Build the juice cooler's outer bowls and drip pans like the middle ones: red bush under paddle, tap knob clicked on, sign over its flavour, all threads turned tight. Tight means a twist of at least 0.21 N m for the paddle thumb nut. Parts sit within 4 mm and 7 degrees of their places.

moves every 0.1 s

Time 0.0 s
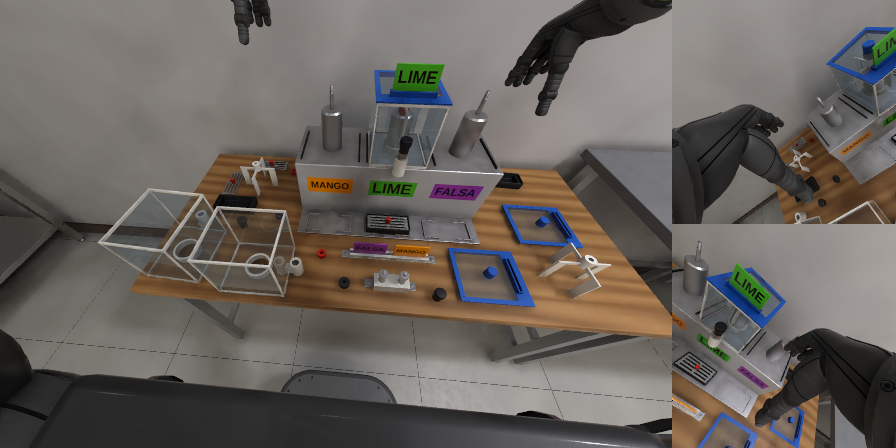C552 R573536340500600500508500600081t513490603i518589604m503590605r489590602l476588586e606498249 L472521356500600500492500400081t513510603i518411604m503410605r489410602l476412586e420491277 E505552

R499499499 L499499499
R501500499
R506502498500499500500
R515505497501498500500
R525510495502497501500
R535516493503495502500e529530487
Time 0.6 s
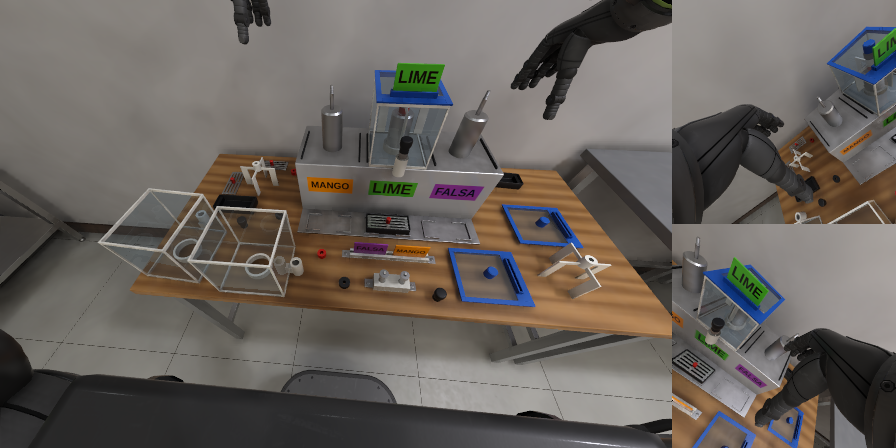C552 R577538339500600501506499600081t513490603i518589604m503590605r489590602l476588586e609500248 L472520356500600500492500400081t513510603i518411604m503410605r489410602l476412586e420491277 E505552

R543524490504494502500e536542484
R548532488505493502500e539553480
R549541486506491502500e538562477
R545549484506490502500e535572475
R539557483507489502500
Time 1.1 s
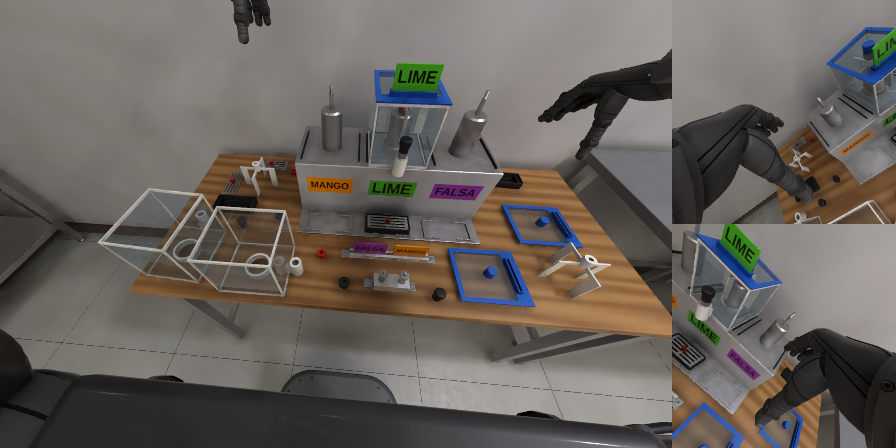C552 R597553335495600508495492600081t513490603i518589604m503590605r489590602l476588586e625524239 L472520356500600500492500400081t513510603i518411604m503410605r489410602l476412586e420491277 E505552

R530562483509489502500
R520565484510489502500 L499500499
R509565485511489501500
R498562487511490501500e491587479
R489557490512491501500e483582482
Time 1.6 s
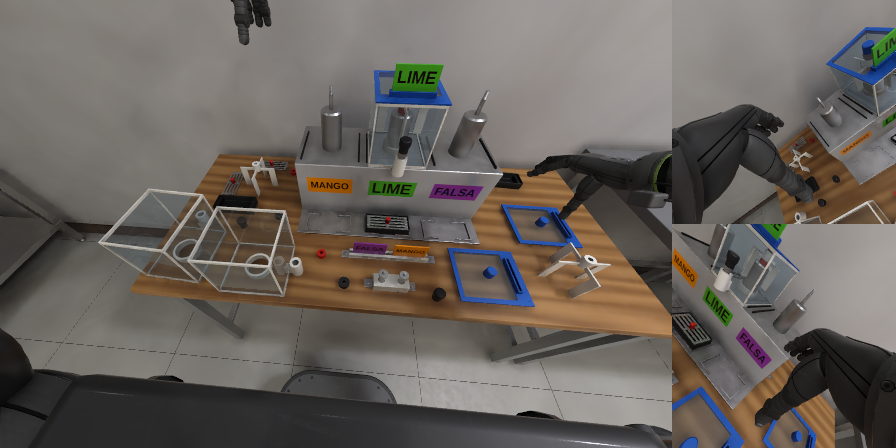C552 R605581329490597522479476595081t513490603i518589604m503590605r489590602l476588586e630563227 L472521356500600500492500400081t513510603i518411604m503410605r489410602l476412586e420491278 E505552

R483549493512492501500e476576487
R479541495511493501500e473567490
R478532496510494501500e472556493
R480524497508496500500e475543495
R484516498506497500500e480531497
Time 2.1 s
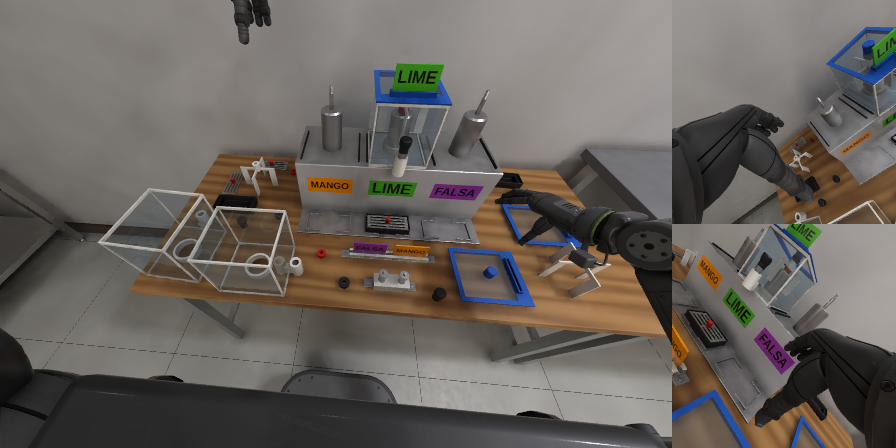C552 R597598328486592536470461587081t513490603i518589604m503590605r489590602l476588586e619592223 L472520356500600500492500400081t513510603i518411604m503410605r489410602l476412586e420491278 E505552

R489509499504498500500e487519499
hold
hold
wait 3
R499499499
R499499498
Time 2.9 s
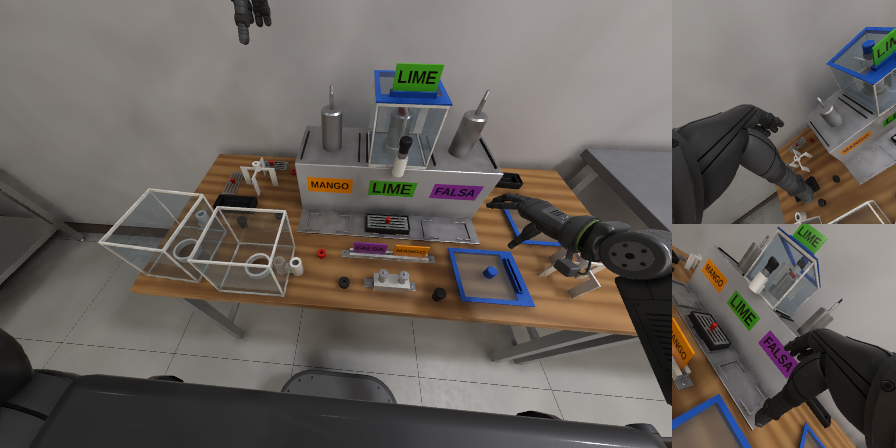C552 R594601328485591539468458585081t513490603i518589604m503590605r489590602l476588586e615596222 L472520356500600500492500400081t513510603i518411604m503410605r489410602l476412586e420491278 E505552

hold
hold
R499499499
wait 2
R499498499 L499499498
R499495499e500497501 L499496498e500497500
R499491499e500492501 L499491499e500492501
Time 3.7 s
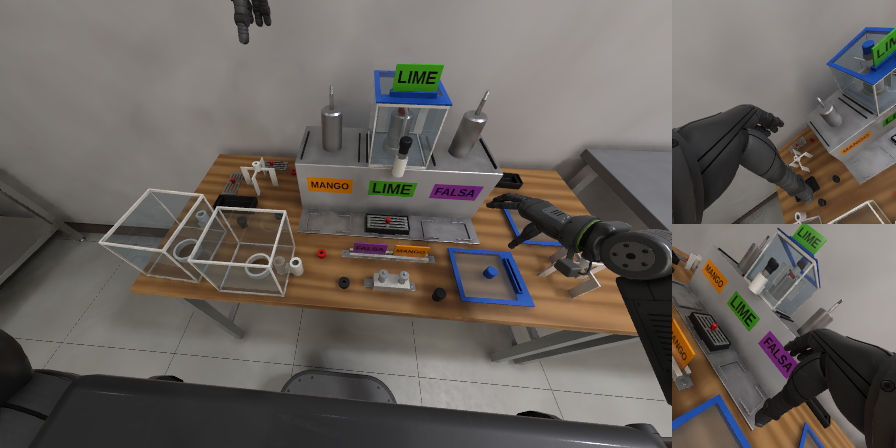C552 R594600328485591539468458585081t513490603i518589604m503590605r489590602l476588586e615597222 L472520356500600500492500400081t513510603i518411604m503410605r489410602l476412586e420491277 E505552

R499485499e500486500 L499486499e500486501
R499481499e500481500 L499481499e500481501
R499476499e500477501 L499476499e501477501
R500471499e501474501 L499471499e501475501
R500468499e502472502 L499468499e502473501
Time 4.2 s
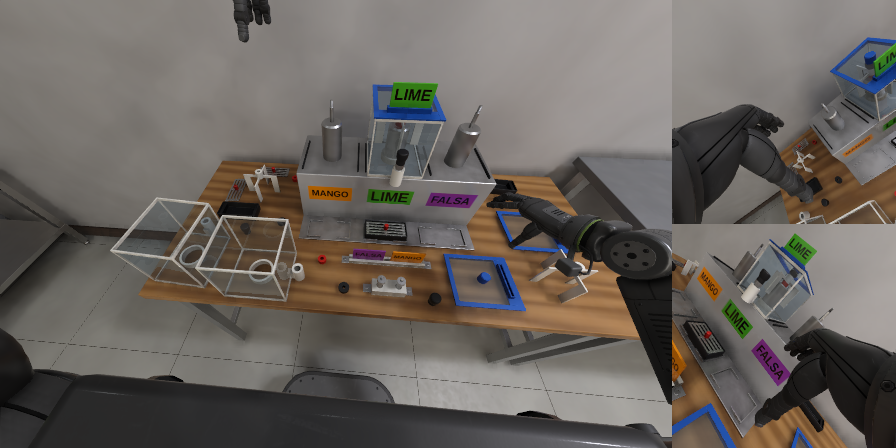C552 R594600328485591539468458585081t513490603i518589604m503590605r489590602l476588586e615598222 L472520356500600500492500400081t513510603i518411604m503410605r489410602l476412586e420492278 E505552

R499468499e502471502 L499469498e502473501
R499471499e501473501 L499471498e501474500
R499473499e500474501 L499473499e500475501
R499473499e500474501 L499474499e500475501
R499473499e500474501 L499474499e500474501
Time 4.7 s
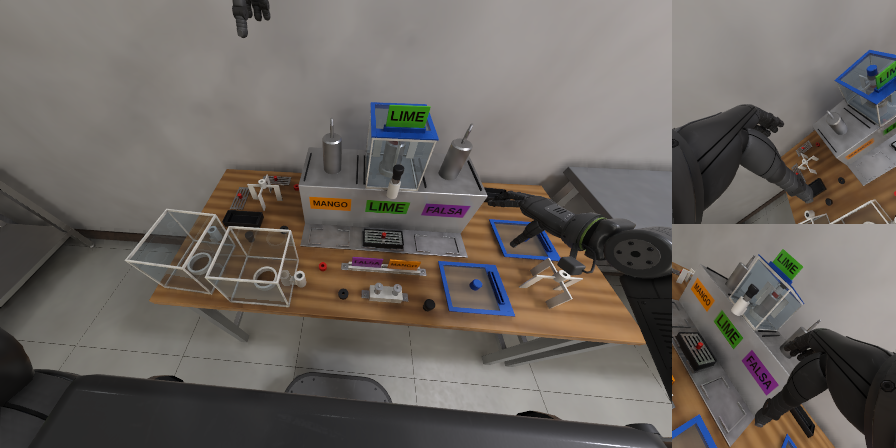C552 R594599328485591539468458585081t513490603i518589604m503590605r489590602l476588586e616597223 L472519356500600500492500400081t513510603i518411604m503410605r489410602l476412586e420492278 E505552

R499474499e500474500 L499475499e500474500
R499473499e500474500 L499473499e501474500
R499474499e500474500 L499474499e500474501
R499473499e500473501 L499473498e500474501
R499472499e500473501 L499473498e500474501
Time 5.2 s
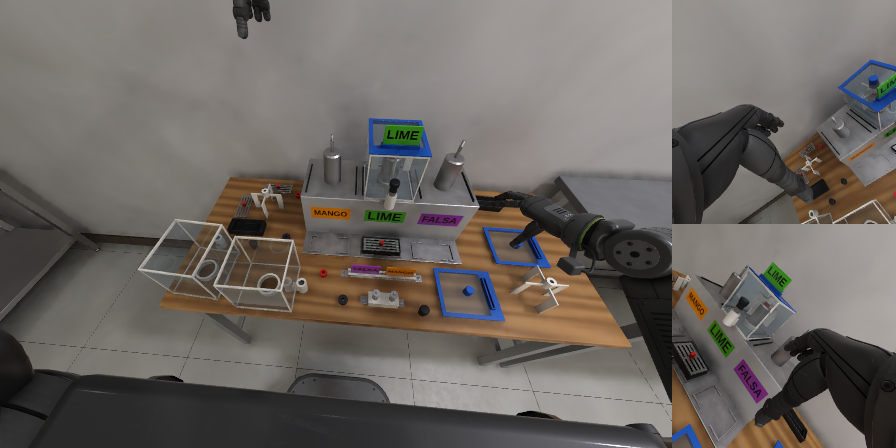C552 R594599328485591539468458585081t513490603i518589604m503590605r489590602l476588586e616597222 L472519356500600500492500400081t513510603i518411604m503410605r489410602l476412586e420492278 E505552

R499473499e500474501 L498473499e500474500
R499472499e500474501 L499473499e501474501
R499473499e500473501 L499473499e501474501
R500474499e500473500 L499474498e500474501
R500472499e501473500 L499472499e501474501
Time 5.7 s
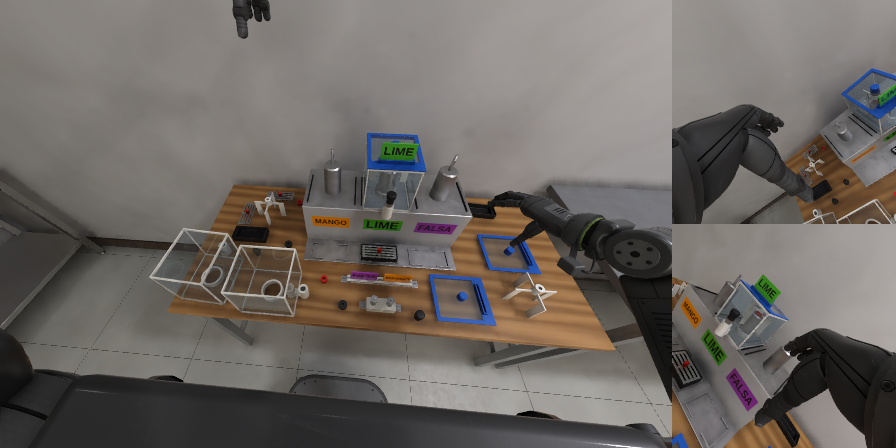C552 R594599328485591539468458585081t513490603i518589604m503590605r489590602l476588586e616597222 L472519356500600500492500400081t513510603i518411604m503410605r489410602l476412586e420492278 E505552

R499474499e500474500 L499474499e500474500
R499473499e500474501 L499473499e501474501
R499473499e500474501 L498474498e500474500
R499473499e500474501 L498473498e500474501
R499473499e500473500 L498473498e500474501
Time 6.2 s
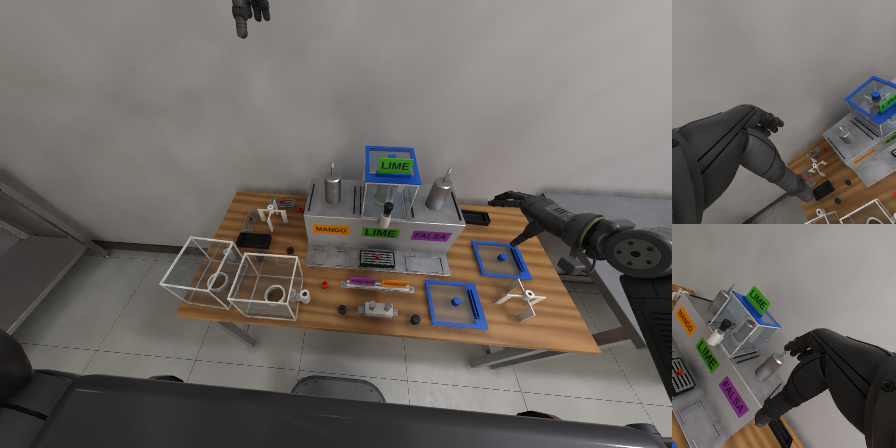C552 R594599328485591539468458585081t513490603i518589604m503590605r489590602l476588586e616597222 L472519356500600500492500400081t513510603i518411604m503410605r489410602l476412586e420492277 E505552

R499473499e500473500 L499473499e501474501
R499473499e500473500 L499474499e501474501
R499475499e499475500 L499476499e500474501
R499479499e498476499 L499480498e499475501
R499485498e498482499 L499485498e499481501
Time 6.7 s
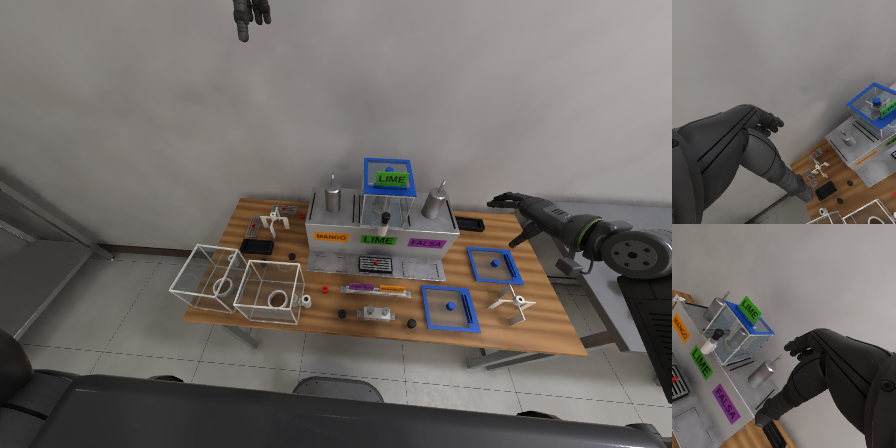C552 R594600328485591539468458585081t513490603i518589604m503590605r489590602l476588586e615597222 L472520356500600500492500400081t513510603i518411604m503410605r489410602l476412586e420492277 E505552

R499491498e499489499 L498490498e500489501
L498495499
hold
hold
R499498499
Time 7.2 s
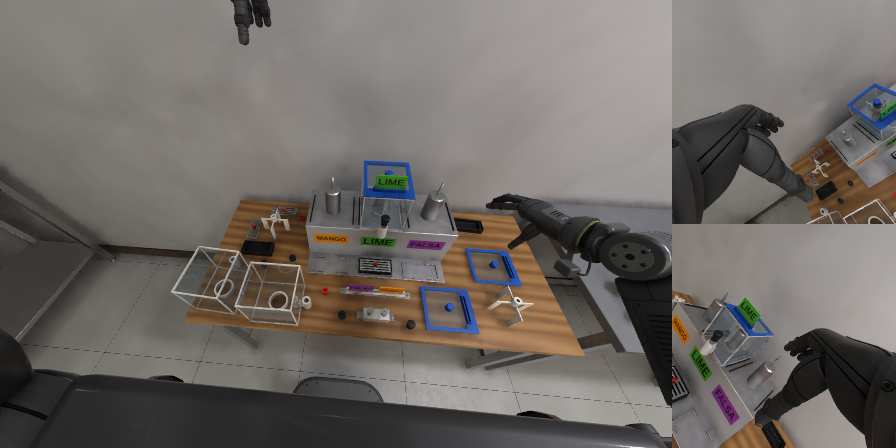C552 R594601328485591539468458585081t513490603i518589604m503590605r489590602l476588586e615597222 L472521356500600500492500400081t513510603i518411604m503410605r489410602l476412586e420491277 E505552

R499498499
L499499498
R494501499500499500500t500505501i500495501m500495500r500495500l500497502 L496503499
R484506498500496500500t500510501i500490501m500489500r500489500l500492504 L489511503
R471512498499492499500t500511501i500487501m500488500r500488500l500491504 L480522507e482515507
R459517497499488499500t500512500i500489500m500488500r500488500l501491504 L472532511e475522510
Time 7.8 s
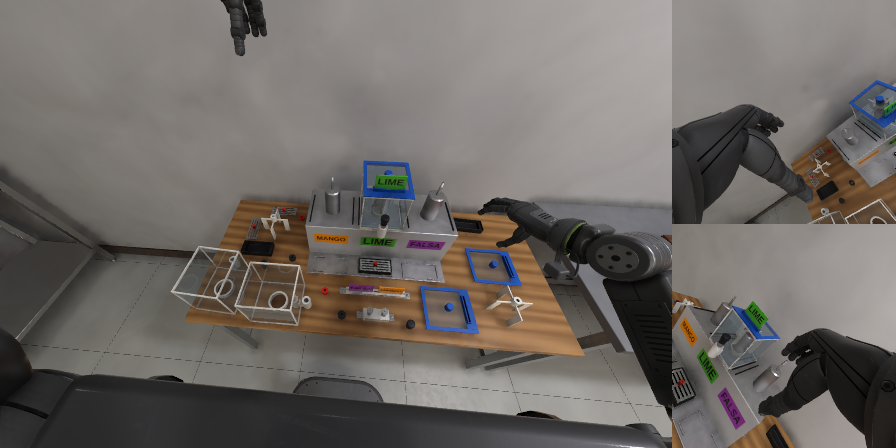C552 R588604327483591538463459583065t513500605i518577606m503578605r490578602l476579590e614597223 L468525358500600500492500400081t513510603i518411604m503410605r489410602l476412586e417493278 E505552

R449521497499485499500t500511500i500489500m500488500r500488500l501492502 L465539513e469530512
R443525496499483500500t500512500i500489500m500488500r500488500l500489501 L461545514e468532510
R439527496498482499500t500512500i500489500m500488500r500488500l500487500 L459548514e467535509
R438527496498481499500t500511500i500489500m500489500r500489500l500488500 L459551513e468537507
R438527496499481499500t500509500i500494500m500495500r500495500l500494500 L459552511e469539505
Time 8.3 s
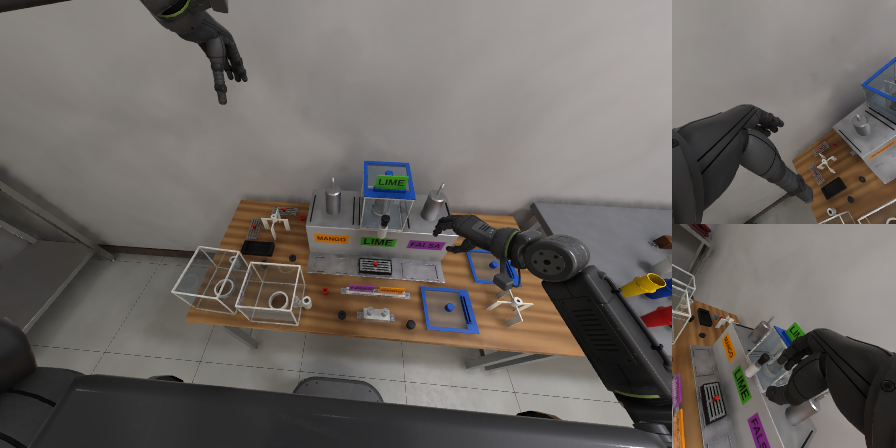C552 R564615326476592530442462572030t513518605i518560606m503560605r490560602l477562592e612601228 L452546364500600500492500400081t513510603i518411604m503410605r489410602l476412586e403507282 E505552

R438528496499481499500t500503500i500496500m500496500r500496500l500496500 L460552510e471541503
R437528496499481499500t500501499i500497499 L460552507
R437529496499481499500t501512497i500492498m500495499 L461553504500499500500e475539497
R437528496499481499500t500504499i500498499m500499499 L462554500500497500500
R438528496499482499500t501510498i500495499m500498499 L463555497500495500500
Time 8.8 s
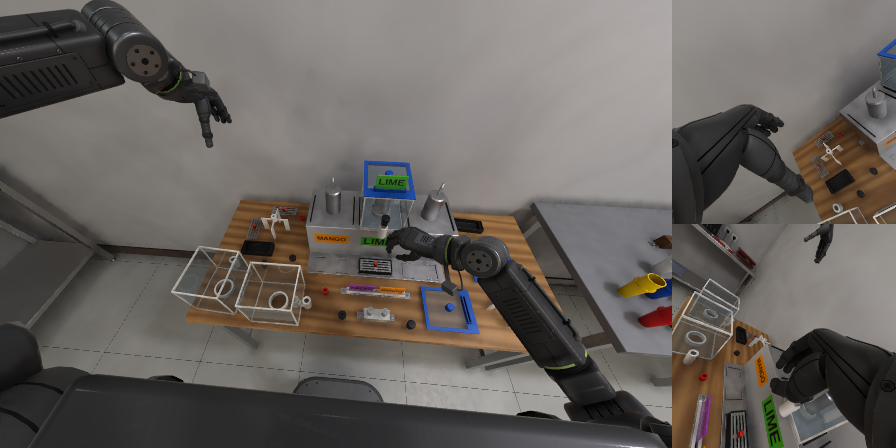C552 R537628324471593521424464554016t513526603i518553604m503556605r490557602l477559592e603610239 L435569367500600500494500400081t513510603i518411604m503410605r489410602l476412586e392524281 E505552

R438528496499482499500t499495501i500504501m500502500e465519529 L465555493500492500500e481533490
R438528496499481498500m500501501e462518529 L467556489500490500500e482532489
R438528496499481498500 L469556485500488500500
R438528496499481498500t500497501 L471556481501487501500e485530486
R438528496499482499500 L473555478501486501500e486528484
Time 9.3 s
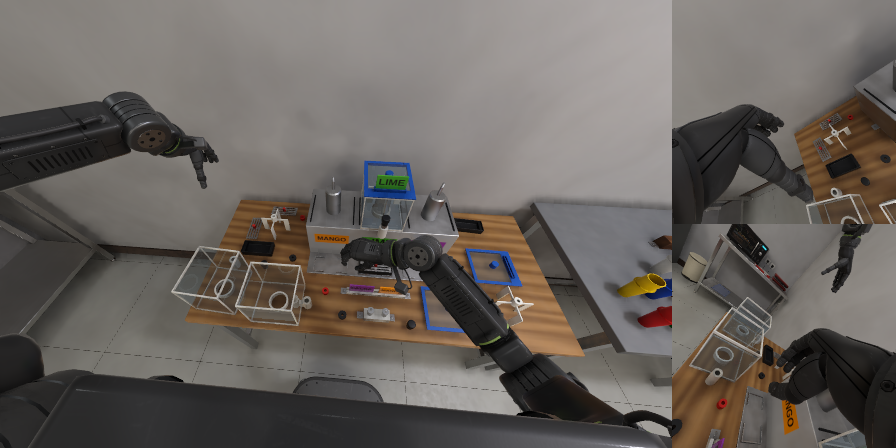C552 R509641323469595511411467531023t512522604i518557605m503557605r490557602l477559592e587617251 L421594362500600500510500401081t513510603i518411604m503410605r489410602l476412586e384538276 E505552

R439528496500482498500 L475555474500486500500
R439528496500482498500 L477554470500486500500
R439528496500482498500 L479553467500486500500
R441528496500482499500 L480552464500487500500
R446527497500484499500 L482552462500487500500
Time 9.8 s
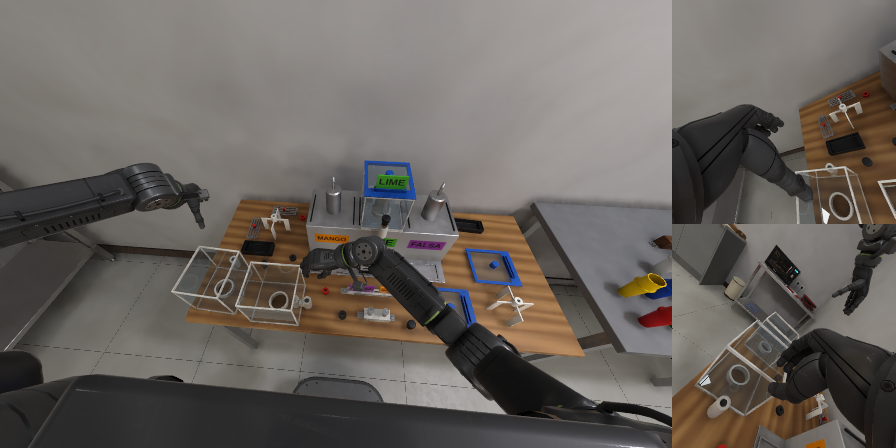C552 R483654321470595502405470506023t513521605i518557605m503557605r490557602l477559592e568619264 L411618349500600500531500405081t513510603i518411604m503410605r489410602l476412586e378548267 E505552

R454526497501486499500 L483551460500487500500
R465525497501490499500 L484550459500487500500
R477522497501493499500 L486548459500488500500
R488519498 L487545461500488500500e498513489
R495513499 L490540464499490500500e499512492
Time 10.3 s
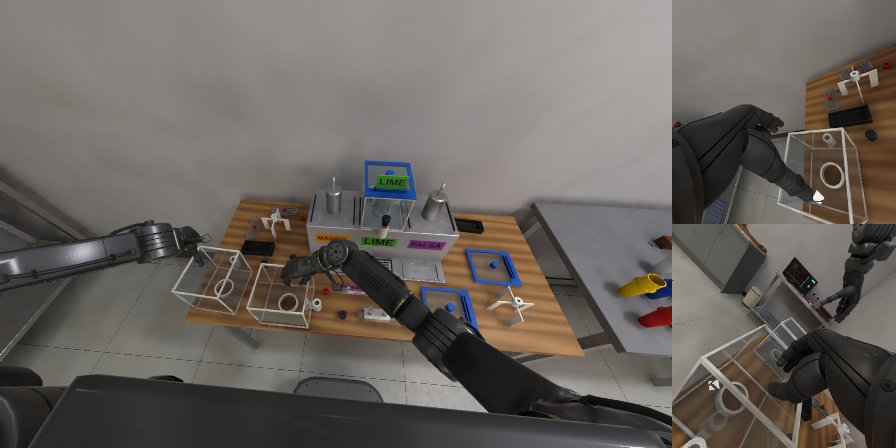C552 R470664321472596498404471493023t513521605i518557605m503557605r490557602l477559592e553616270 L404640332500600501548500412081t513510603i518411604m503410605r489410602l476412586e376554260 E505552

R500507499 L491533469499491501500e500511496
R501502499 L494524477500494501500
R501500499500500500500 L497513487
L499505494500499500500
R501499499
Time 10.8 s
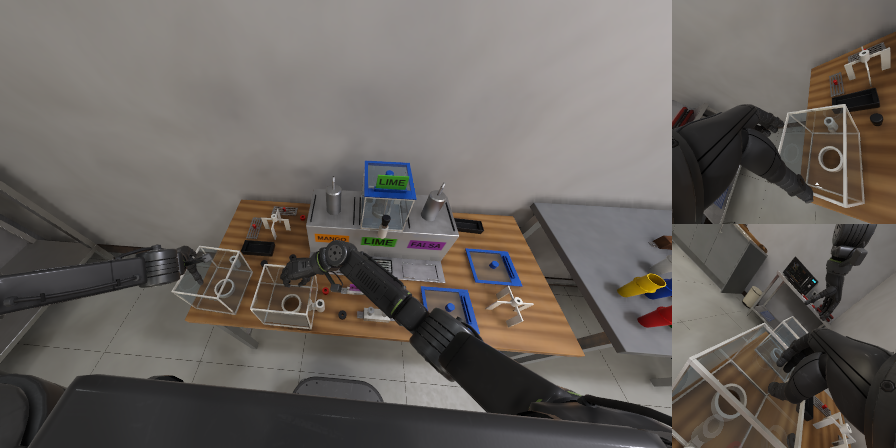C552 R470665321472596498404471493023t513521605i518557605m503557605r490557602l477559592e552616270 L401648325500600500554500416081t513510603i518411604m503410605r489410602l476412586e376558259 E505552

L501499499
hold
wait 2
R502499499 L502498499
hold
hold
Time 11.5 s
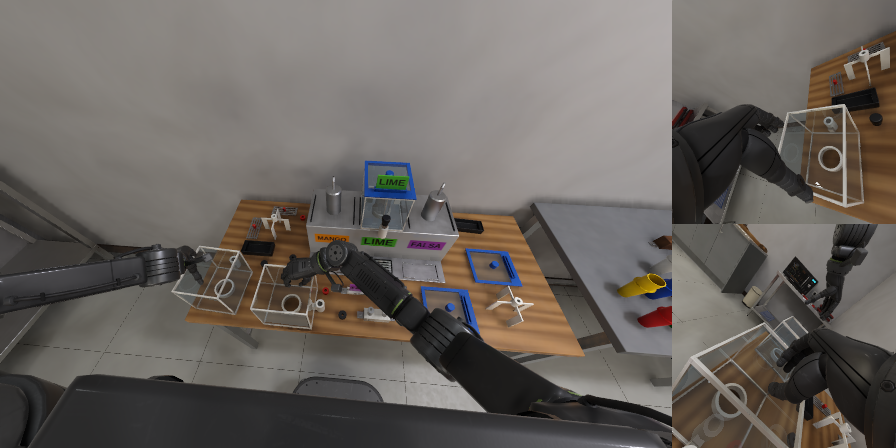C552 R470665321472596498404471493023t513521605i518557605m503557605r490557602l477559592e552616270 L402648325500600500554500416081t513510603i518411604m503410605r489410602l476412586e376557259 E505552

hold
R509494497
R517489495
R524488494
R526492493500501500500
R525499493
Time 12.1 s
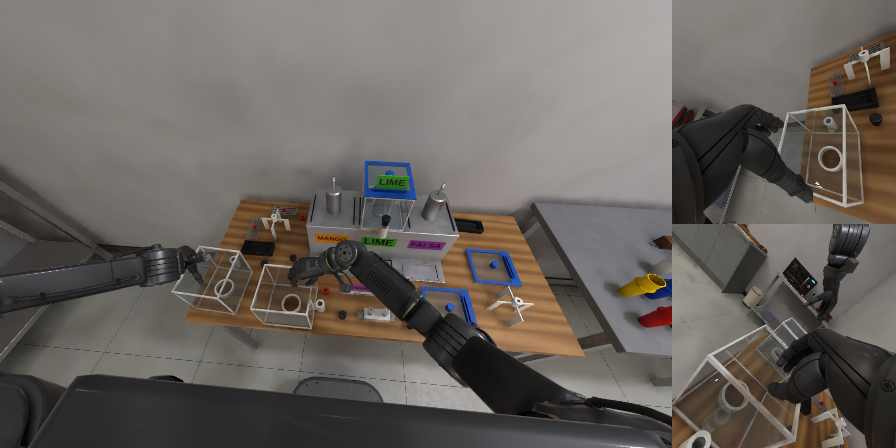C552 R477662319472596499404472493023t513521605i518557605m503557605r490557602l477559592e559618268 L402648325500600500554500416081t513510603i518411604m503410605r489410602l476412586e376557259 E505552

R521505494
R514509496
R507511498
R503508499
hold
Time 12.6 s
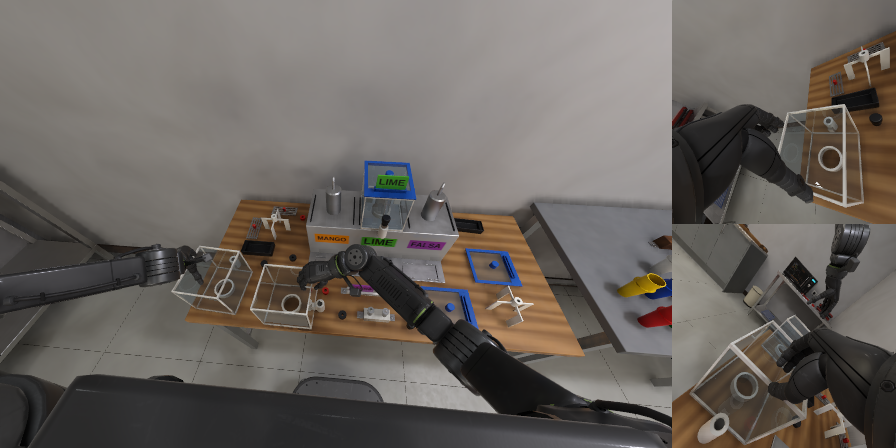C552 R482666318472596498404472494023t513521605i518557605m503557605r490557602l477559592e562619266 L402648325500600500554500416081t513510603i518411604m503410605r489410602l476412586e376557259 E505552

hold
hold
R501504498
R500509498
R500512498
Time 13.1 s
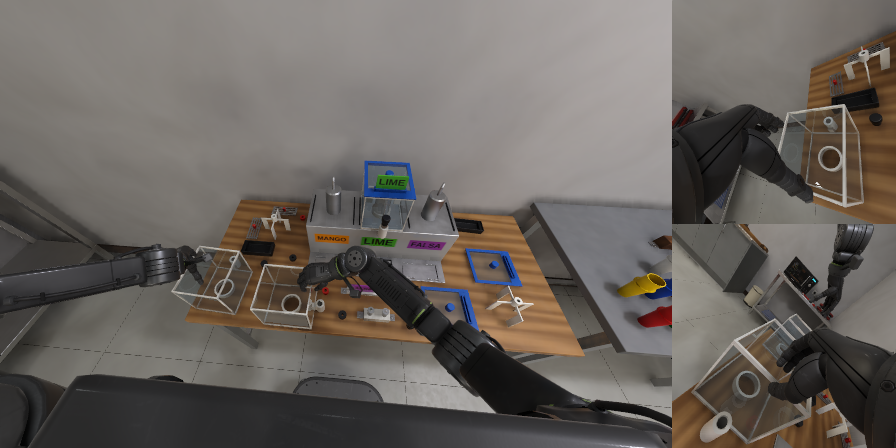C552 R482668318472596498404472494023t513521605i518557605m503557605r490557602l477559592e562619265 L402648325500600500554500416081t513510603i518411604m503410605r489410602l476412586e376557259 E505552

R499514499
R500518499
R500523499
R501526499
R501525499t500503500i500498500m500497500r500497500l500497500
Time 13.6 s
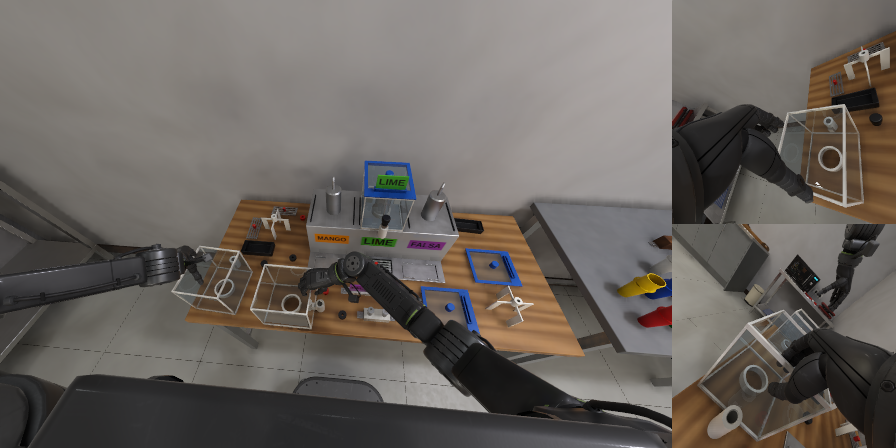C552 R482677318472596498404471494023t513522605i518557605m503557605r490557602l477559592e558619265 L402648325500600500554500416081t513510603i518411604m503410605r489410602l476412586e376557259 E505552

R501522499t500506500i500496500m500495500r500495500l500495500
R501517498i500495500m500495500r500494500l500495500
R501511498500500500500t500505500i500495500m500495500r500494500l500495500
Rt500505500i500495500m500495500r500494500l500495500
Rt500505500i500495500m500494500r500494500l500495500
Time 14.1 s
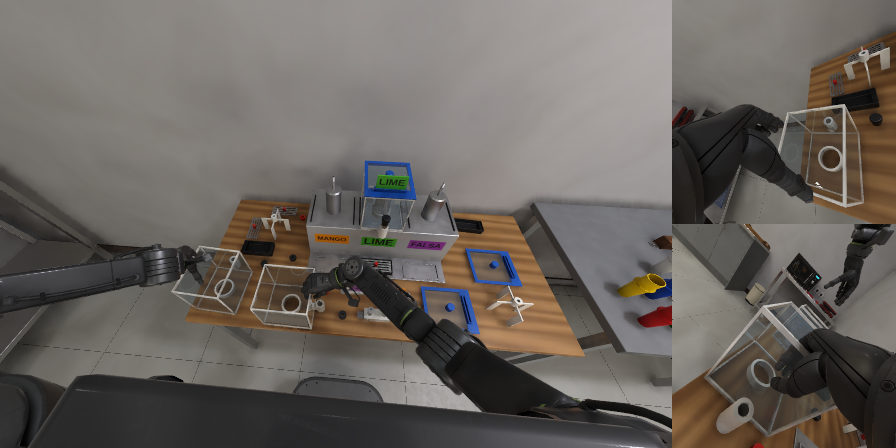C552 R482683318471596498404471494007t513529605i518550605m503549606r489548603l477551592e554619266 L402648325500600500554500416081t513510603i518411604m503410605r489410602l476412586e376557259 E505552

R501499500t500505500i500495500m500494500r500494500l500495500
Rt500505500i500501500m500494500r500495500l500495500
Rt500502499i500499499m500499499r500496500l500494500
Rt502519492i499490496m500496497
Rt505534480i499480491m501492494r501494497
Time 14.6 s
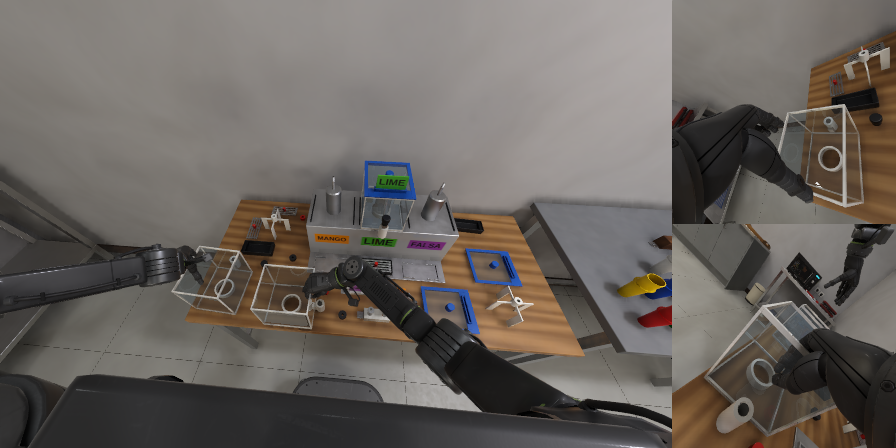C552 R482683318472596498404472494000t513534604i517546605m503544605r489543603l476544592e554619266 L402648325500600500554500416081t513510603i518411604m503410605r489410602l476412586e376557259 E505552

Rt507541469i499477487m501488492r502492496l501497499
Rm501488493l502497499
Rt506539470i499477487
Rt506539471
Rl500499500
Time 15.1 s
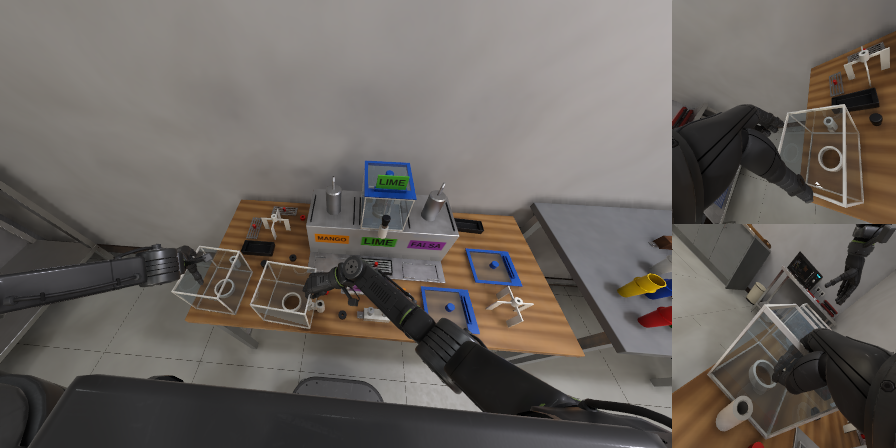C552 R482683318472596498404472494000t514535603i518545605m502543604r491540602l477541591e554619266 L402648325500600500554500416081t513510603i518411604m503410605r489410602l476412586e376557259 E505552

R501498498
hold
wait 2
R501493499
R501488499
R501482499
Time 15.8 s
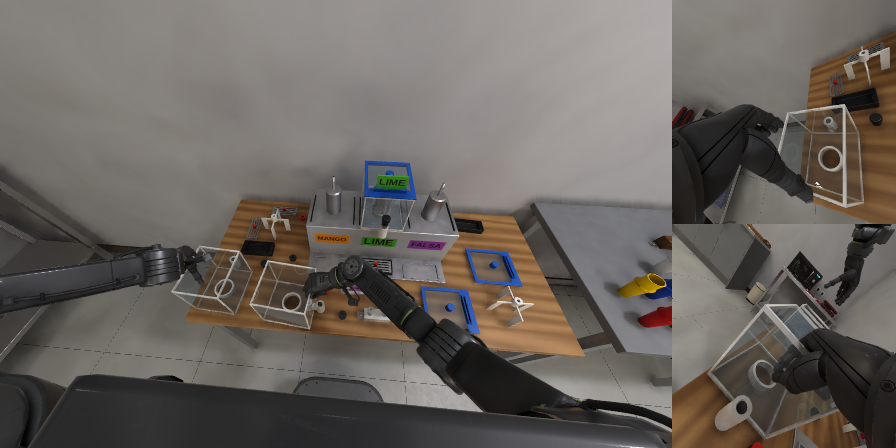C552 R482682318473596498404473494000t515535603i518545605m502542604r491540602l477541591e555619266 L402648325500600500554500416081t513510603i518411604m503410605r489410602l476412586e376557259 E505552

R501477500500502502500
R502467503500504502500t504539471m502490494r500495497
R503459507500507502500
R505452512500511501500
R506446517500514501500
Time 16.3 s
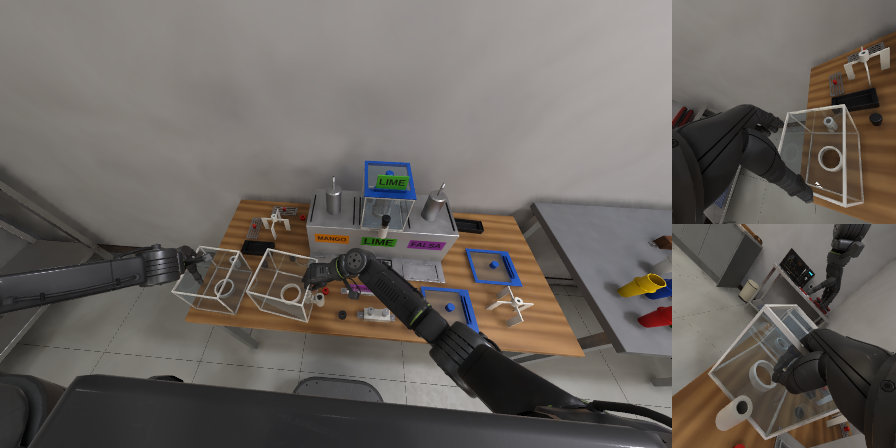C552 R483668320473596500404473501000t514535603i518545605m502542604r490540602l477541591e562619265 L402648325500600500554500416081t513510603i518411604m503410605r489410602l476412586e376557259 E505552

R507441521501517501500
R508437523501519502500e518493508
R508435524501520502500e517490513
R508435524500521502500e513489515
R508435523500521502500
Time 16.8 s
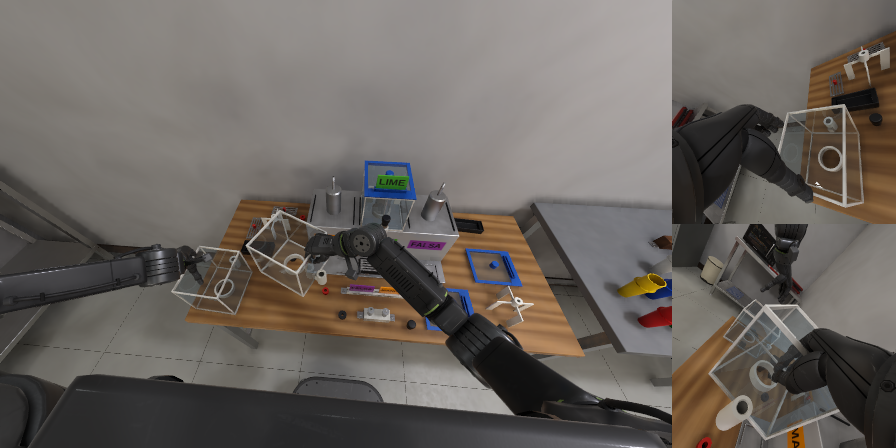C552 R486642331474596508408473528000t514535603i518545605m502542604r490540602l477541591e569616268 L402648325500600500554500416081t513510603i518411604m503410605r489410602l476412586e376557259 E505552

R508435523500521501500t503539471e503487519
R507435524501520501500e503483524
R507435524501520501500e504476530
R507436524501520501500e505472532
R508435524501520501500e506466535
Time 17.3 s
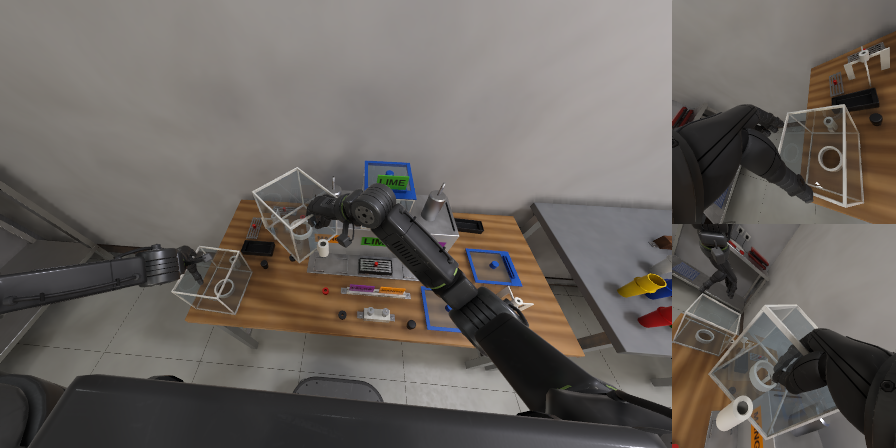C552 R489615342478596515421473555000t514535603i518545605m502542604r490540602l477541591e570608279 L402648325500600500554500416081t513510603i518411604m503410605r489410602l476412586e376557259 E505552

R508436524501520501500e505461536
R508438524501521501500e506455536
R508444524501521501500e506452534
R508453525501522501500e505453529
R508464525501522501500e501459523
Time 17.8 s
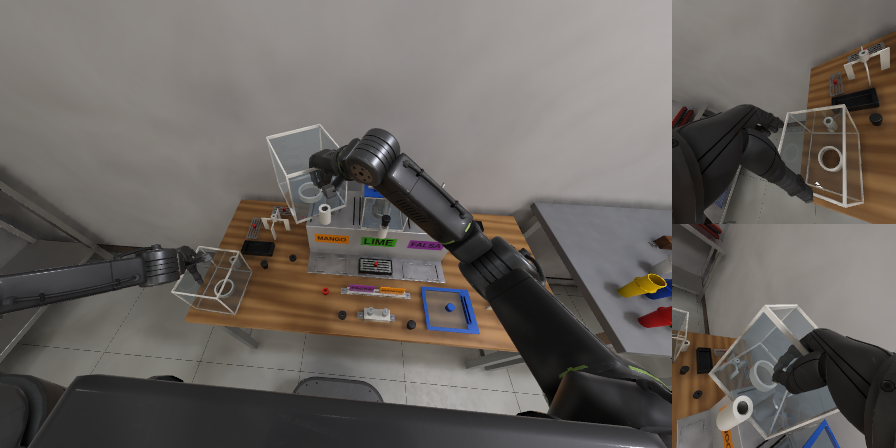C552 R492590353484596521441474577000t514535603i518545605m502542604r490540602l477541591e572588294 L402648325500600500554500416081t513510603i518411604m503410605r489410602l476412586e376557258 E505552

R508474526502522501500e497465518 L501498498
R508483526502522500500e494471514
R509489526502522500500t502539471i498476486m503489494e492474512
R509493526501522500500e490475511
R508496525501522500500e489476510
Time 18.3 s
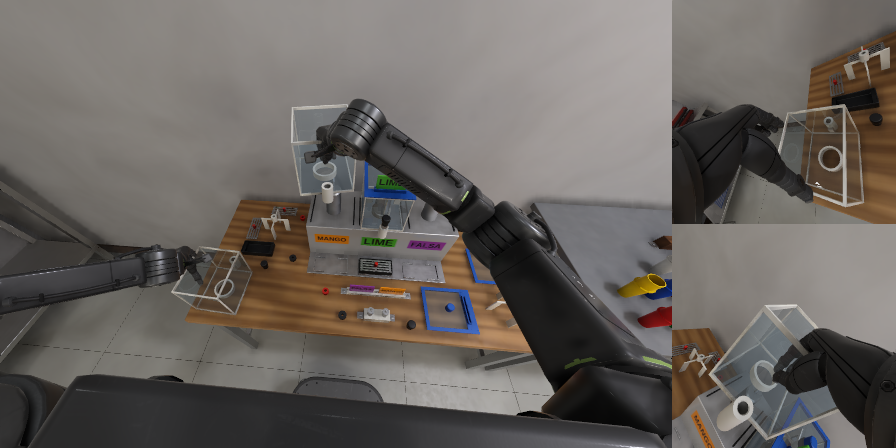C552 R495584366492596525470474592000t513535603i517545605m502542604r490540602l477541591e570575301 L402648325500600500554500416081t513510603i518411604m503410605r489410602l476412586e376557258 E505552

R507500523502519500500e489478509
R506504518502516500500e490482507
R505509512502511500500e496486504
R504512507501508500500e497489503
R503513502e501493501
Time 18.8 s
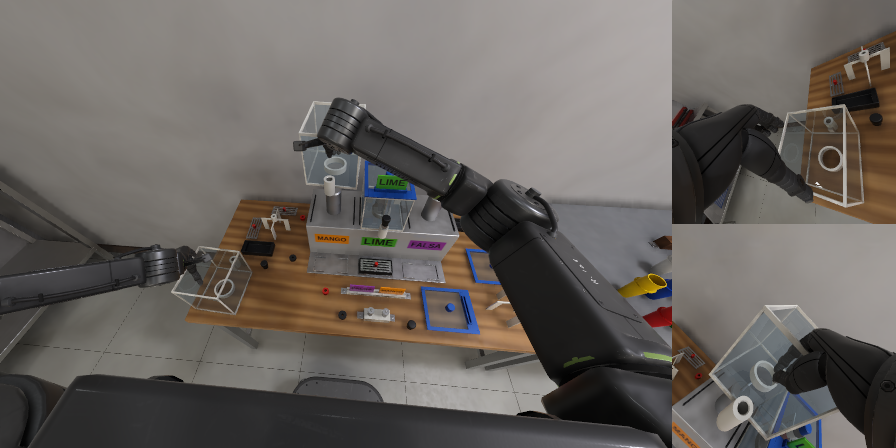C552 R498587374497596526491474596000t513535603i517545605m502542604r490540602l477541591e567567304 L402648325500600500554500416081t513510603i518411604m503410605r489410602l476412586e376557258 E505552

R502512500e502496500
R501507498e502497500
R501503498
hold
hold
